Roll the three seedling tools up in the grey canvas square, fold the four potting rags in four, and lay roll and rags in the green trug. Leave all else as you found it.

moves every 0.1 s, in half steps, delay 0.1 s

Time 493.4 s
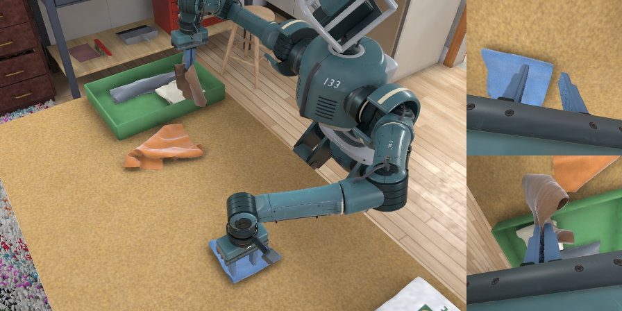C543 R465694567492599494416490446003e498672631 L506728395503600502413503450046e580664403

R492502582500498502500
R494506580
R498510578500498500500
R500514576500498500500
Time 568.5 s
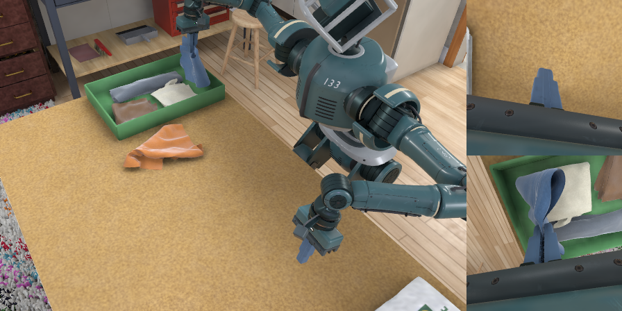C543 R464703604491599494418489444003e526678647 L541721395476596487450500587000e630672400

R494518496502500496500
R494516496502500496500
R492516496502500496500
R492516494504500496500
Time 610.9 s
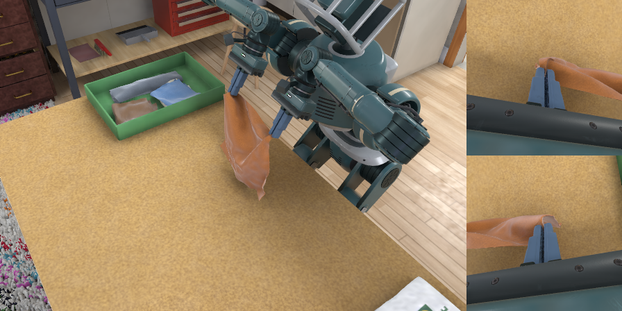C543 R501685511459587472444500583003e484640590 L527685466457587475450500587003e583640411

R495520497 L495520497
R490518494 L491516495
R483516490 L484516491
R477514487e497506498 L478516485
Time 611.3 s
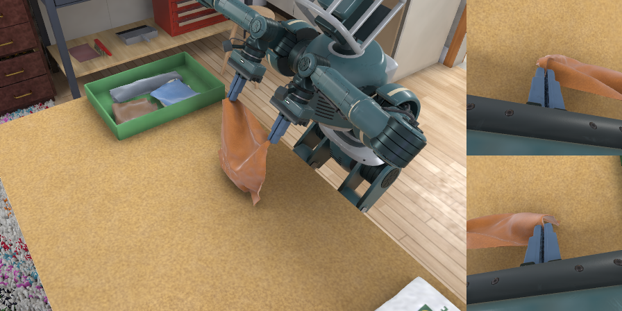C543 R499689510459587472444500583003e482642589 L525689465457587475450500587003e582642411

R474516485 L475516483
R474516485499500502500 L472514484
R472516484 L471514486
R472514484 L473516487
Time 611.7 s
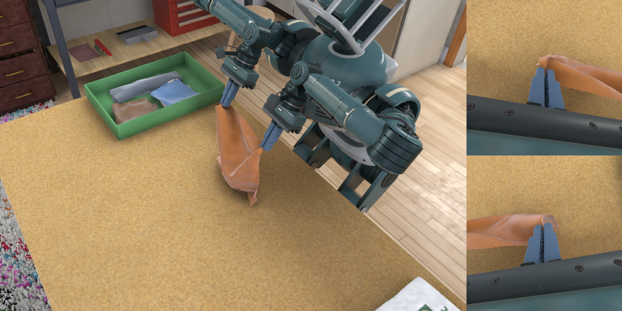C543 R495692507459587472444500583003e481644589 L521692462457587475450500587003e581644410

R472516484 L472516484e497506498
R471516483 L472516481
R471518483 L469516482
R469518482 L467518481
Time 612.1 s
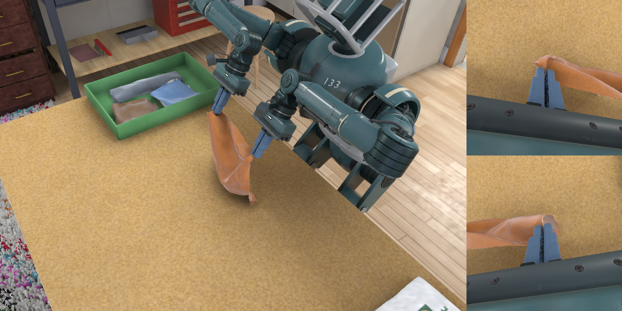C543 R488695504458587472444500583003e479647587 L514696459457587475450500587003e579647409

R467516481 L467516481
R466516483 L469516482
R467518481 L467518481
R465518480 L465518480
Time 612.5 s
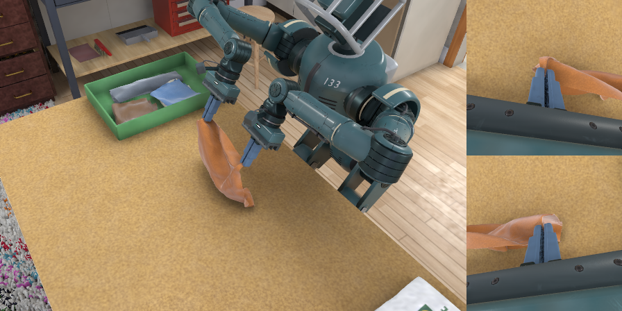C543 R480700499458587472444500583003e477651585 L506700454457587475450500587003e576651408

R462520478e494508490 L462518478
R462520478 L461520480
R462518478 L461520480
R464518479 L462518478
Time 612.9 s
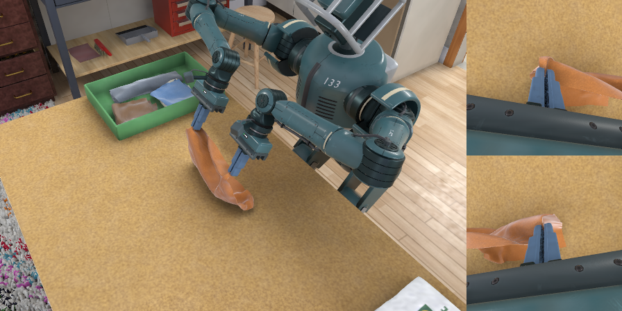C543 R472704494458587472444500583003e476653582 L498705450457587475450500587003e573654408

R464516479 L464516479
R467516481 L467514481
R469516482 L469514482
R471512483 L471514483
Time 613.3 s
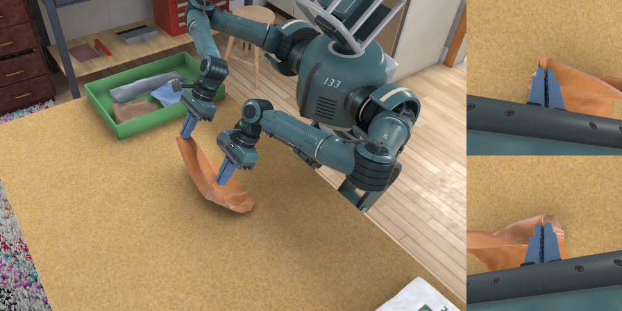C543 R464708490458587472444500583003e475656579 L490708445457587475450500587003e570657409

R472512484 L472512484e491504504
R474512485 L474510485e490502506
R474512485 L474510485e491504504
R474510485 L474512485
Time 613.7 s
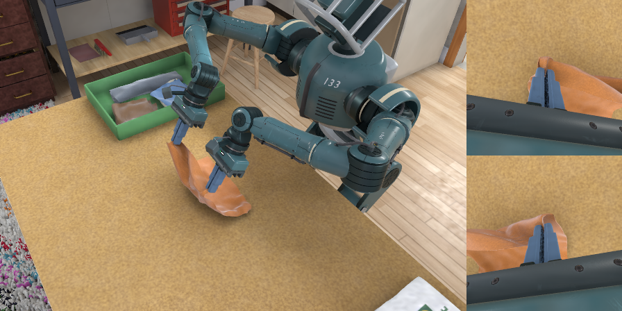C543 R459710487458586472444500583003e474658577 L485711442457587475450500587003e569658409

R477510487 L476510486
R478508490 L477508487
R479508488 L479506488
R481508489 L483506490
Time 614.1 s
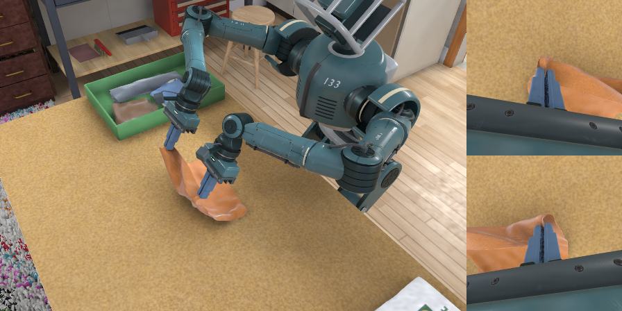C543 R453712484458586472444500583003e473660574 L479713438457587475450500587003e565660411

R488504493 L490504494
L497502498
hold
hold
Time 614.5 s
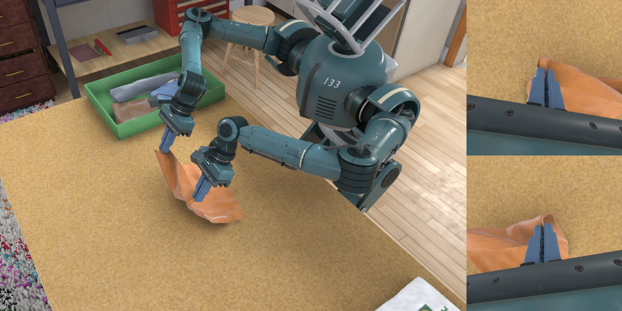C543 R451713482458586472444500583003e473660573 L477714437457587475450500587003e565660411

hold
hold
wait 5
R507508504 L505508503
R514518508e500498507 L512518507499500502500
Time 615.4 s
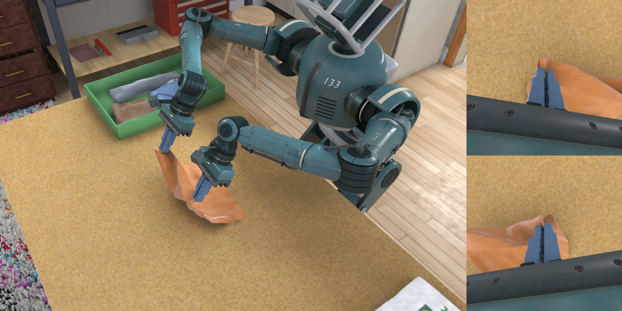C543 R451713482458586472444500583003e473660573 L477714437457587475450500587003e565660411

R516522509499500502500 L516522509
R516520509 L517520510499500502500
R519518511498500503500 L519518511498500503500
R523518513498500503500 L523518513
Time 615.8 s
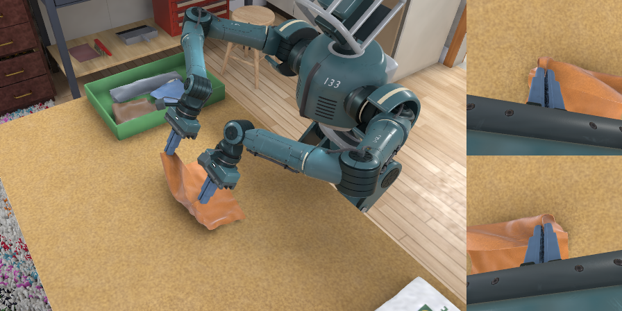C543 R455718484457586471444500583003e473661575 L481718439455586474450500587003e566662410

R524518514498500503500 L524518514498500503500
R524518514498500503500 L524518514498500503500
R524518514498500503500 L526518515498500503500
R524518514498500503500 L526518515498500503500
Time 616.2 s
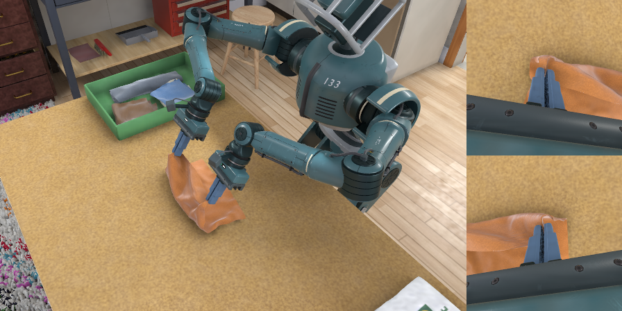C543 R460722487455584470444500583003e473662577 L486722443453584473450500587003e568663408

R526520515497500505500 L525520512498500503500
R524522514495500504500 L525522512497500505500
R524524514495500504500 L524524514497500505500e505504496
R524524514497500505500 L523526516497500505500
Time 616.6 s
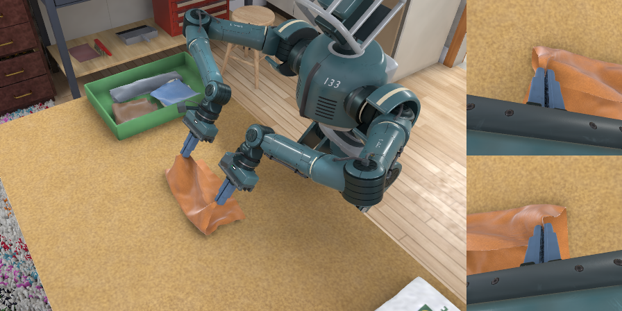C543 R466727491452581467444500583003e472665580 L492727446449581471450500587003e569666407

R523524513497500505500 L522524515497500505500
R521524512497500505500e498508499 L521524512497500505500
R519522511 L518522508
R516520509498498503500 L517520507498500503500
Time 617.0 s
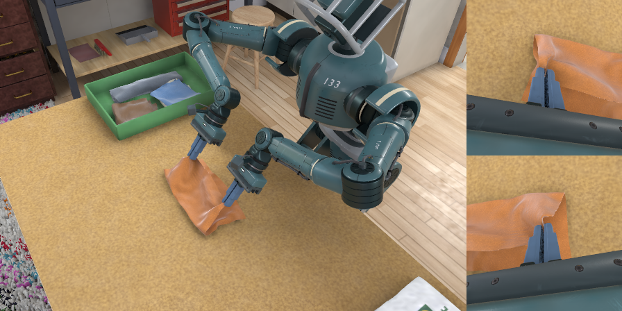C543 R471732494449579465444500583003e472668580 L497732449446579469450500587003e569668407

R514518508498500503500 L516518509498500503500
R514518508498500503500 L513516510497500505500
R512516507497500505500 L512516507
R510516506 L510516506498500503500
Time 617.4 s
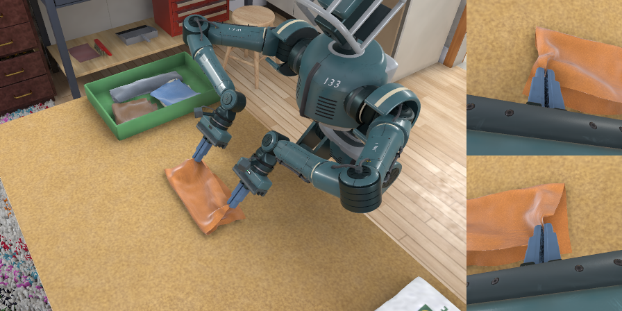C543 R473735495447577464444500583003e472670580 L499736450444577468450499586003e569670407

R510514506498500503500 L509514505496500502500
R507512504498500503500 L507514504496500502500
hold
R503502499 L502502501
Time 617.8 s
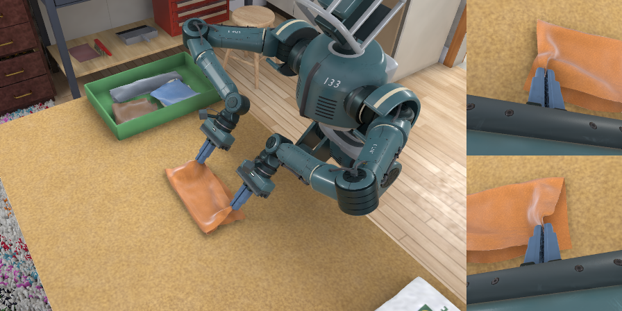C543 R475738496445575463444500583003e471673579 L501739451443575466450500586003e567673407

hold
R500500500
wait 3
R499502502499500502500
hold
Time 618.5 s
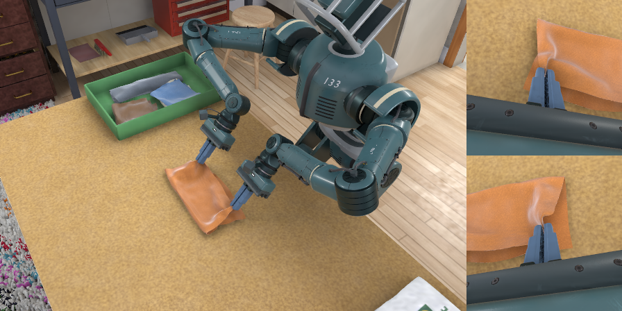C543 R475738496445575463444500583003e471673579 L501739451443575466450500586003e567673407

hold
hold
R502504504 L503504502499500502500
R507508508 L508508507
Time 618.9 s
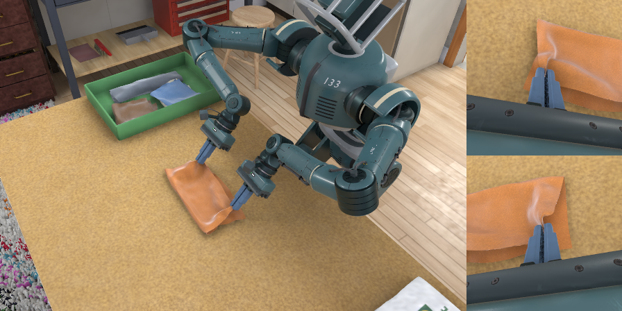C543 R475738496444574463444500583003e471673579 L501739451442575466450500586003e567673407

R508508509499500502500 L508510509499502502500
R507508508 L507510508
R508510509 L508510509499500502500
R508508509 L507508508
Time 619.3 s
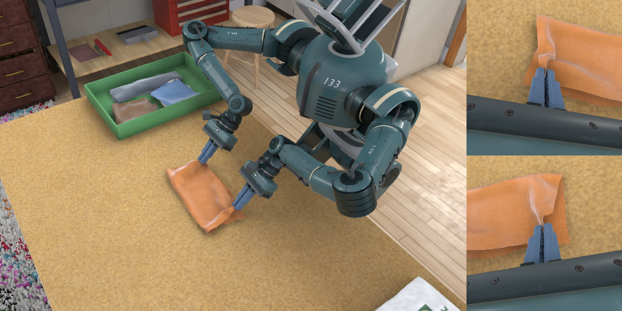C543 R477741499444573462444500583003e471675580 L503741453441573466450500587003e566675407

R506506506499500502500 L504504505
R502502501
hold
L500500500
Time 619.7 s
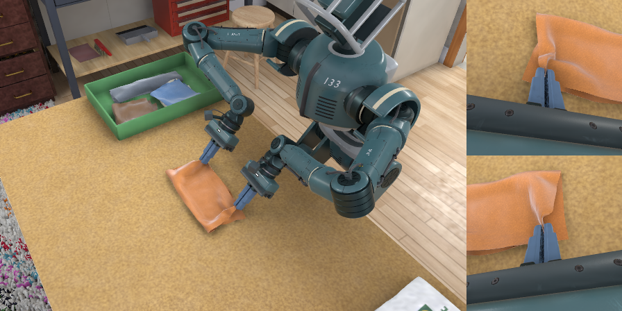C543 R478741499443573462444500583003e471676580 L504742454441573466450500587003e566676408

R500500500500500500531 L500500500500500500531
hold
hold
R500498500e500494500
Re501492498 Le497492501
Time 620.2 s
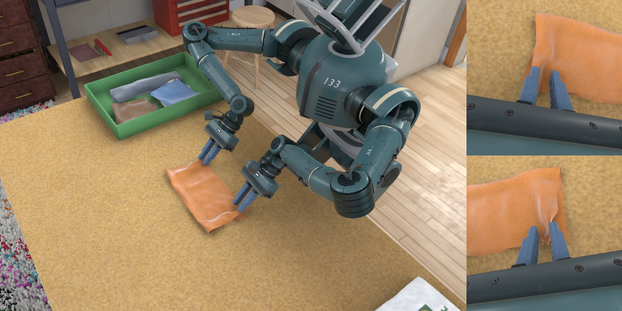C543 R478741499443573462444500583027e471676580 L504742454441573466450500587027e566676408

hold
hold
R502502501 L502500501
R502498501 L503498502
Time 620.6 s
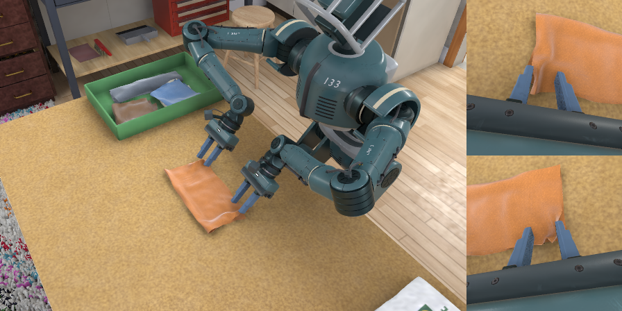C543 R478741499443573462444500583034e471675580 L504742454441573466450500587034e566675408

R503496502 L503496502
R503494502 L503494502
R506492506 L507492504
R509490508 L512490507
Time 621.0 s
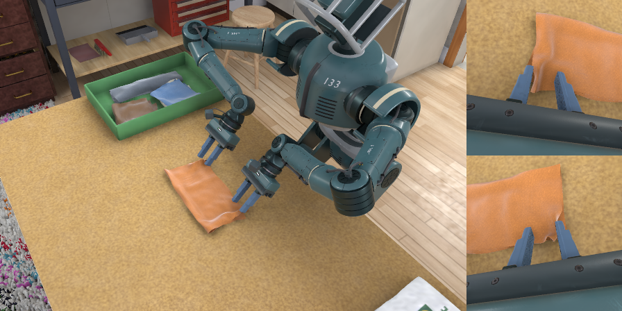C543 R479740500443573462444500583034e471675580 L504741454441573466450500587034e566675408

R516486509 L516484509
R521482512 L519480511
R518478513 L519478511
R513474510 L516478509
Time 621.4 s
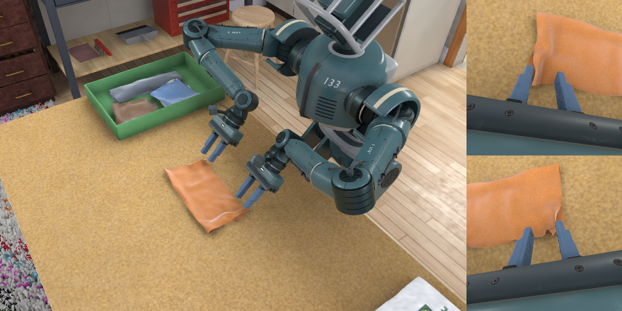C543 R482737502443573462444500583034e471674581 L508738456441573466450500587034e566673408

R506474510505494496500 L510478503503500495500
R497476512508488491500e510466538 L504482498508500486500
R487474518510484487500 L501484491511500481500
R478472526512482486500 L497482485512500479500
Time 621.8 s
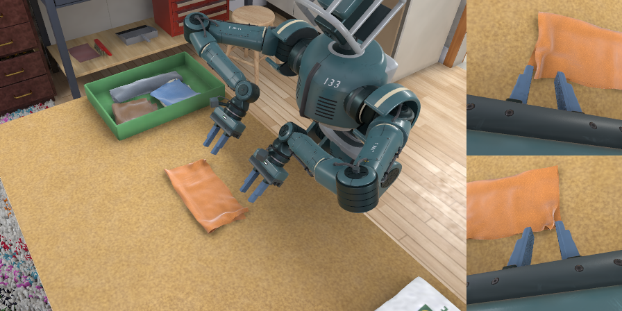C543 R483731505449577462440499580034e474667590 L510733457446578469450500587034e569669406

R467470537512480486500 L494482478513500477500
R457468542512482486500 L491482472512498479500
R450464547511482485500 L487482467512500479500
R441462549511480485500 L483480462512500479500
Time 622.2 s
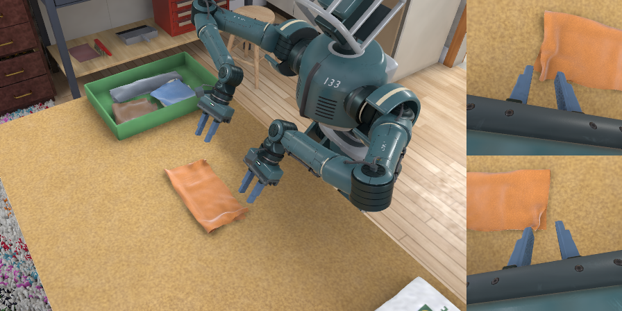C543 R475724513462585463429499571034e481665608 L509729452460588476450500587034e575666404

R455472538508486491500 L485484470509500484500
R481488517
hold
R500500500500498500500
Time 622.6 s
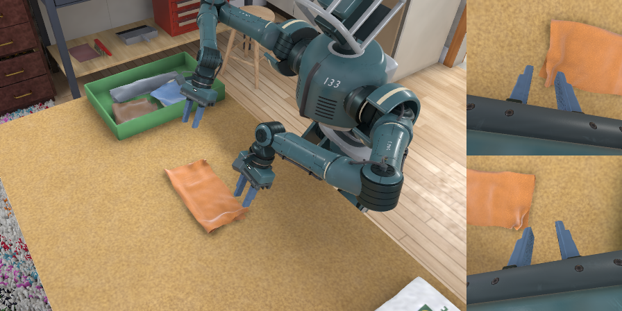C543 R467719520470588464424501565034e484665615 L506726447468593481450500587034e577665403

hold
hold
hold
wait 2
R501502498502500501500
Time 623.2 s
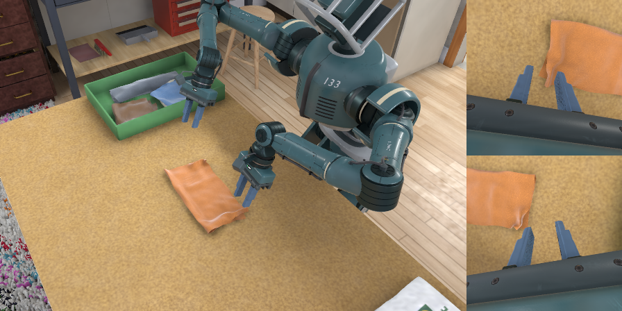C543 R467719520470588463423501564034e485665615 L506726447468593481450500587034e577665403

hold
hold
R500498504500498500512 L498502499501500498503
R492490526504490498500 L488508497506500494500e490500506
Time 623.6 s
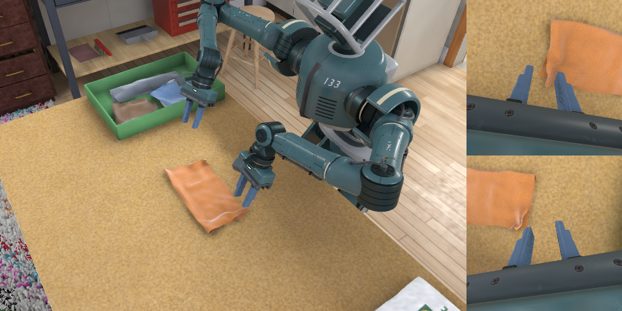C543 R467720519470588464423500564034e484665614 L506726447468593481450500587034e577665403

R484482548508482493500 L476516498510500487500e483502506
R479478557509476492500 L473518498512500484500e476506509
R481480553509474492500 L476520498512500484500
R485482547510476494500 L480520498511500485500
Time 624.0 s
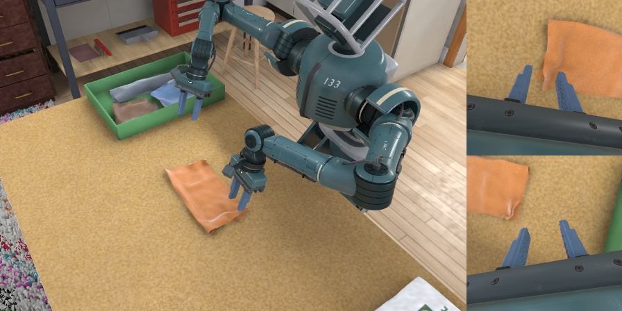C543 R464716529479591465415500553046e490668623 L502730446477597488450499587037e572667405

R486484540510476494500 L483520497509500484500
R486488536510478494500 L485522498508500486500
R488488532508482498500 L487522499508500491500
R490488529507484500500 L489520498507500492500
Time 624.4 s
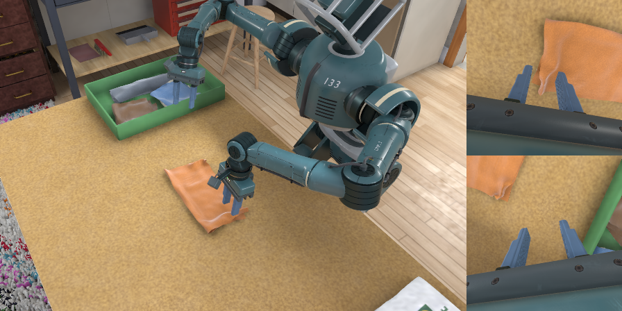C543 R461713537487594469408500539046e492669625 L498734446487599494450498587037e568669407

R489490526508484498500 L491520499507500492500
R491492523506484497500 L490520501507500492500
R493492519506484497500 L491522499507500492500
R495494516506484497500e499490497 L496522500507500492500
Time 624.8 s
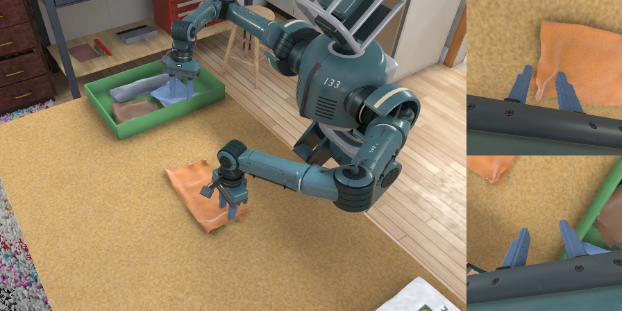C543 R459711543492596472404500527046e493669626 L496739446493600500450497587037e565672409

R496496511505486499500 L497520501504502493500
R497496505504490500500 L499512502502500497500
L500504500501500498500
R500500500
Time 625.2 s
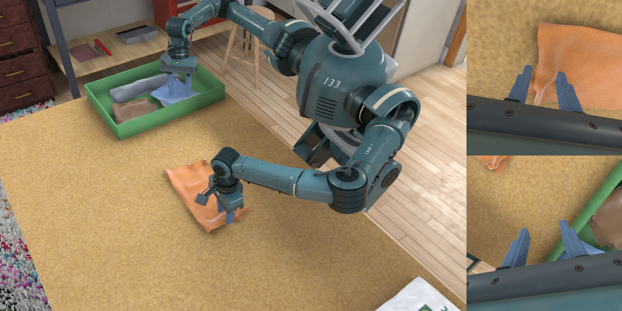C543 R458709546496597476401500517046e493668626 L496743446498600503450496587037e563675410

hold
hold
hold
L499508502
L499518502
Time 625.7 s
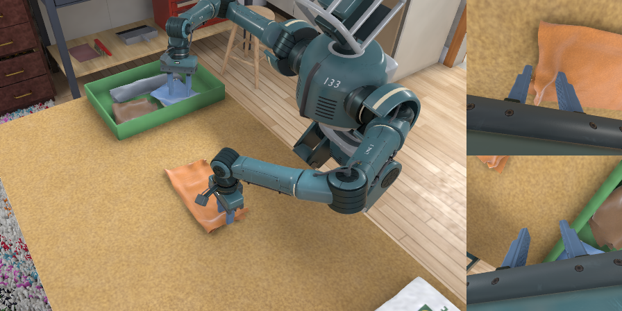C543 R458709546496597476401500517046e493668626 L495743446498600503450496587037e563675410

L499520502
L500516500
L500512500
L500508500
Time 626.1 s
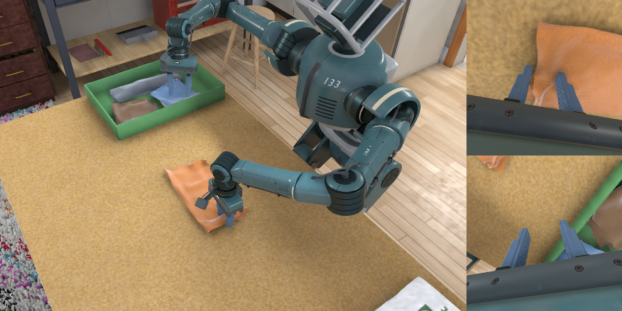C543 R458710546496597476401500517046e493668626 L495747446498600503450496587037e562677410

L500506500
L500504500
hold
hold
L499502502500500500497
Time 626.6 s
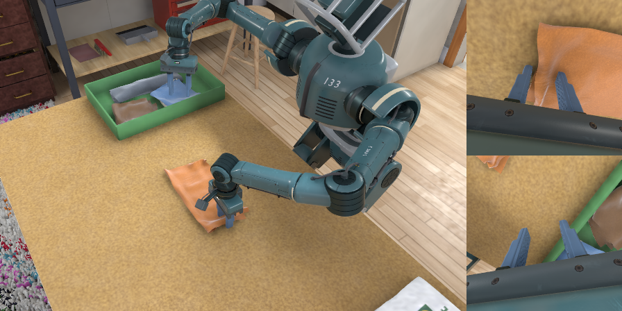C543 R458710546496597476401500517046e493668626 L495748446498600503450496587036e562677410

hold
L500502500500500500497
L500502500
L500502500500500500497
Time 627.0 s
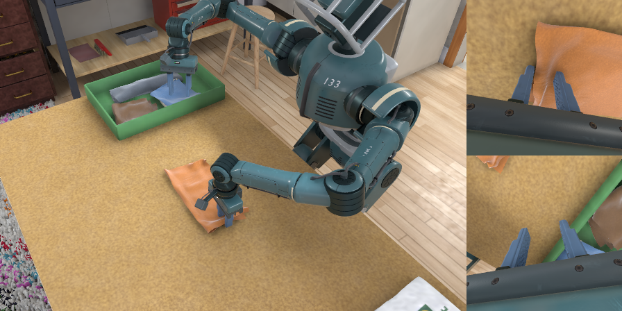C543 R458710546496597476401500517046e493668626 L495748446498600504450496587031e562677410

hold
L501502498500500500497
hold
L500502500498500499497
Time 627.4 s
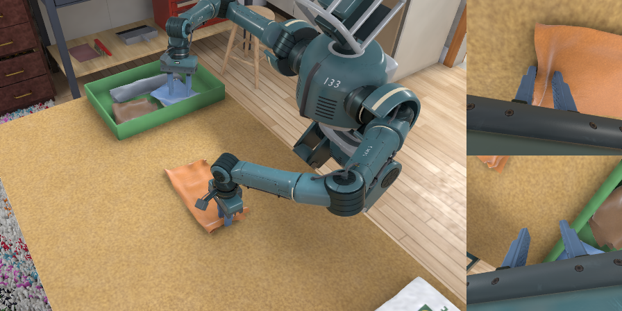C543 R458710546496597476401500517046e493668626 L495748446498600504450496587025e562677410

L500502500
L501502498500500500497
hold
L501502498500500500497
